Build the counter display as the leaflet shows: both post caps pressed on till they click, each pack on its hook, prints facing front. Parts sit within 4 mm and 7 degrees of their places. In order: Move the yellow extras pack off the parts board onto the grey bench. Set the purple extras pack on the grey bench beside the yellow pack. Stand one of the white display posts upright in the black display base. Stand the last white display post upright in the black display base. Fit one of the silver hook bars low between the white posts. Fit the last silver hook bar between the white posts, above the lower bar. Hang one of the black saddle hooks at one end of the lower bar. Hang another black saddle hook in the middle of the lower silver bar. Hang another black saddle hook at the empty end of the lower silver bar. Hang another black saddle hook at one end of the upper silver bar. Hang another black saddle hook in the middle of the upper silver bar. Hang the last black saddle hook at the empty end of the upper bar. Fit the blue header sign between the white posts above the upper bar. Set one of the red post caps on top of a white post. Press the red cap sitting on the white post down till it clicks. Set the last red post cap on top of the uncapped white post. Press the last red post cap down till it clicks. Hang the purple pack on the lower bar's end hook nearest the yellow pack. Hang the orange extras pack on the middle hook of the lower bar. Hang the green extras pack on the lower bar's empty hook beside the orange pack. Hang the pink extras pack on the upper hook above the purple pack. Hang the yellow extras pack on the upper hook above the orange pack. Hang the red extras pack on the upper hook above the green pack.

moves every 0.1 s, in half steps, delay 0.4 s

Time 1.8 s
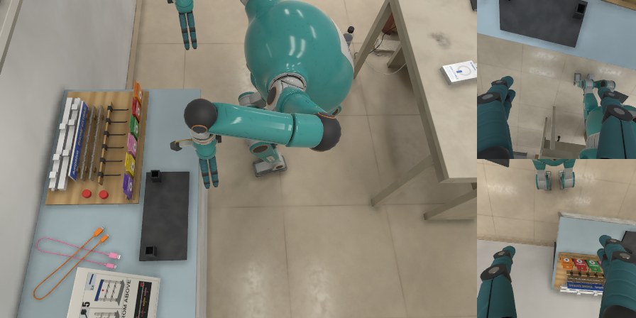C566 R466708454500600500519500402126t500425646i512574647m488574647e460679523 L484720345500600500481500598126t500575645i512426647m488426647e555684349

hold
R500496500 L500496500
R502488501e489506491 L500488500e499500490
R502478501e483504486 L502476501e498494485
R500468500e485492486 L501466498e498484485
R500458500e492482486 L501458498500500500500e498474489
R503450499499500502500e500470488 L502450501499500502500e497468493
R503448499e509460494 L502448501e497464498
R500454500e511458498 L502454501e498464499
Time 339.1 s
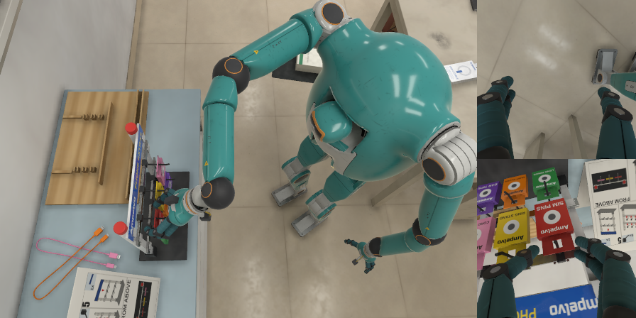C566 R453719305429570494494486401055t500464645i512537647m488536647e500675383 L645892305500600500446500584126t500575645i512426647m488426647e653759306

R518466566
R505474587501502498500
R495480594e464478587
R488482584501502498500
R473486557
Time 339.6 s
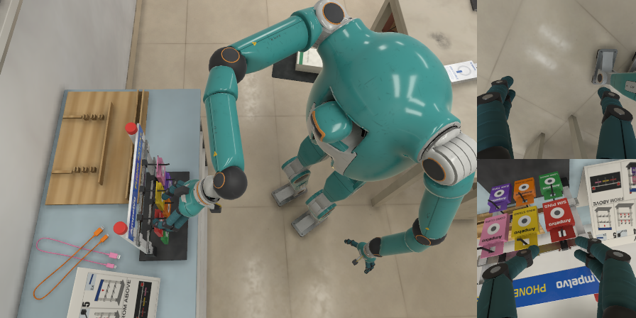C566 R461710311429570493495485401055t500464645i512537647m488536647e495669392 L645892305500600500446500584126t500575645i512426647m488426647e653759306

R463496527501502498500
R473498507
hold
R500500500
hold
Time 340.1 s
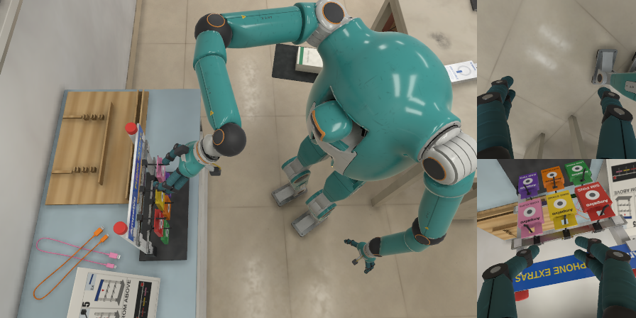C566 R457705331430571494493485401055t500464645i512537647m488536647e488666409 L645892305500600500447500585126t500575645i512426647m488426647e652759306

hold
hold
R483500501
R470500502
R474500503
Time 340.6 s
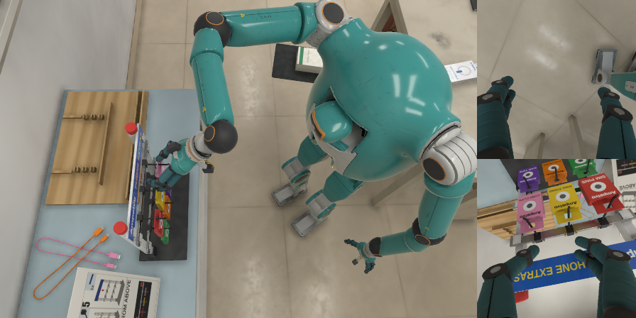C566 R454705331430571495493485401055t500464645i512537647m488536647e488666409 L645892305500600500446500584126t500575645i512426647m488426647e652759306

R484500499499500502500
R490498499
R492500500
R489500501
R489500501
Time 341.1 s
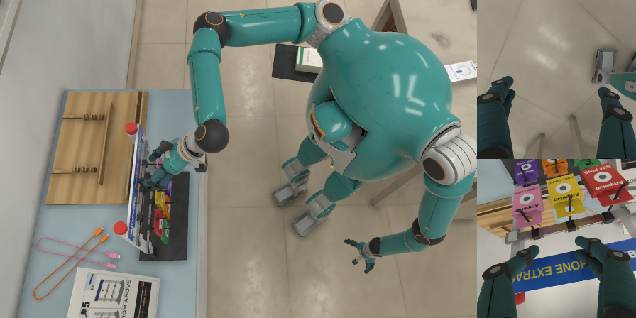C566 R449705332430571495493485401055t500464645i512537647m488536647e488666410 L645892305500600500446500584126t500575645i512426647m488426647e652759306

Rm500501499
hold
hold
R498500499
R500500500
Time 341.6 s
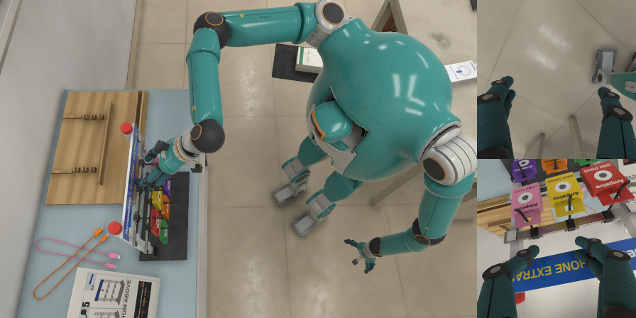C566 R447705331429571494493485401055t500464645i512537647m488536647e488666410 L645892305500600500446500584126t500575645i512426647m488426647e652759306

R504500499
R506500500
R506500500
R506500500m500501499
hold
R502500501
R502500501
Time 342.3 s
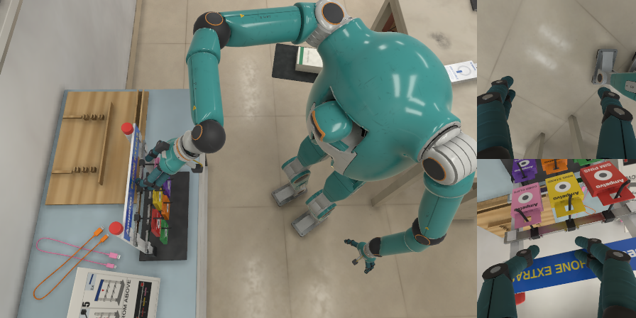C566 R448705332429570494493485401055t500464645i512537647m488536646e488666410 L645892305500600500446500584126t500575645i512426647m488426647e652759306

R502500501
R502500501
R502500501
R502500501
R502500501
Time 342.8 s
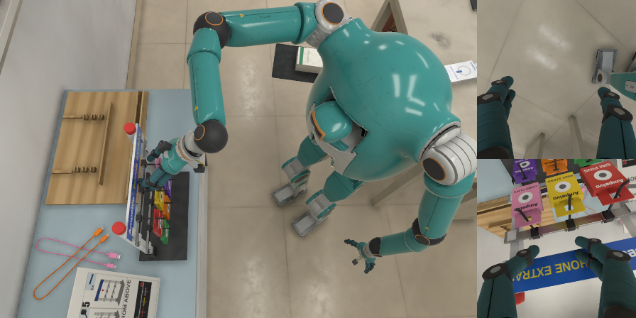C566 R449705332429570494493485401055t500464645i512537647m488537645e488666410 L645892305500600500446500584126t500575645i512426647m488426647e652759306

R502500499
R502500499
hold
R502500501
hold
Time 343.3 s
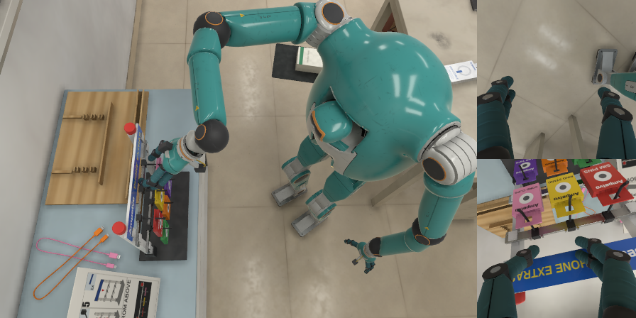C566 R450705332429570495493485401055t500464645i512537647m488537645e488666410 L645892305500600500446500584126t500575645i512426647m488426647e652759306

hold
hold
R525502501
R553502505
R574498512502502499500
R584492519e502482501
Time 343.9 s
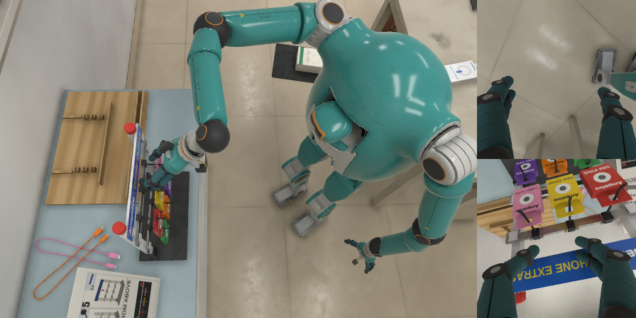C566 R450705332429570495493485401055t500464645i512537647m488537645e488666410 L645892305500600500446500584126t500575645i512426647m488426647e652759306

R591486525500500500500e507464504
R593482530e513444504
R586478528e521432500
R568488522e521440498
R542492514e515460498
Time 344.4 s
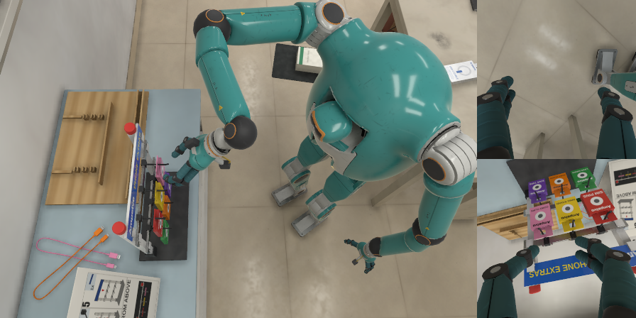C566 R470704336429571495493486401055t500464645i512537647m488537645e488662410 L645892305500600500446500584126t500575645i512426647m488426647e653759306

hold
hold
hold
hold
hold
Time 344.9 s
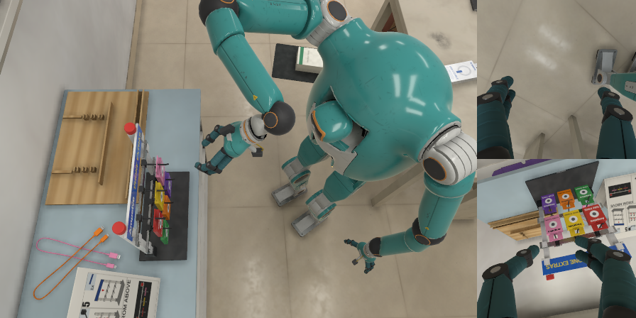C566 R485701341429571495492486401055t500464645i512537647m488537645e492650410 L645892305500600500447500585126t500575645i512426647m488426647e652759306

hold
hold
hold
hold
hold
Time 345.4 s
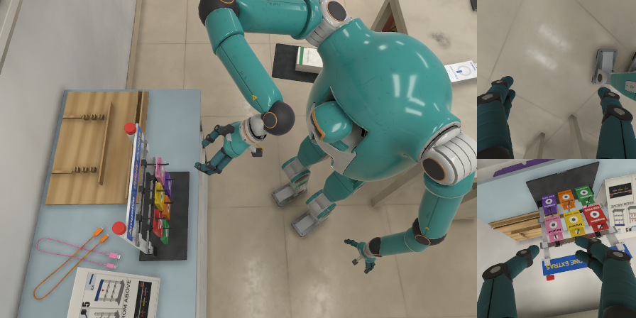C566 R484701341430571495492486401055t500464645i512537647m488537645e492650410 L645892305500600500446500584126t500575645i512426647m488426647e652759306

hold
hold
hold
hold
hold
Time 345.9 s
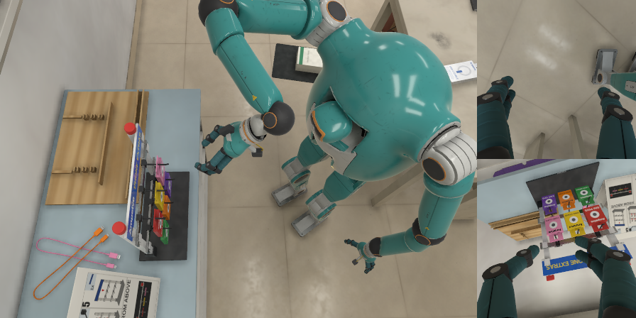C566 R484701341430571495492486401055t500464645i512537647m488537645e492650410 L645892305500600500446500584126t500575645i512426647m488426647e652759306

done
